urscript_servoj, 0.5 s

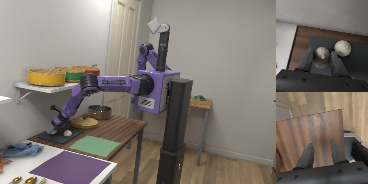R joints 139 -2 -19 129 -140 14 21, 362 -362 907, 2 -9 -100, -99 -17 0, 44. L joints 97 60 45 97 -132 -38 -87, 593 370 857, 61 7 -79, 13 -99 0, 45. Torso joints 814. Base. Camera -567 1549 1457, 43 -88 -18, -88 -45 11
servoj([2.4196, -0.0288, -0.3284, 2.2532, -2.4421, 0.2491, 0.3621]) # right
rq_move(135) # right
servoj([1.6997, 1.0394, 0.7938, 1.6911, -2.3020, -0.6623, -1.5259]) # left
rq_move(133) # left
set_torso([0.814])
set_base([0.000, 0.000, 0.0000])

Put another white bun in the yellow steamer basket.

servoj([2.4214, -0.0293, -0.3289, 2.2544, -2.4425, 0.2495, 0.3617]) # right
servoj([1.8464, 1.2324, 0.7703, 2.0482, -2.1876, -0.9539, -1.5046]) # left
rq_move(137) # left
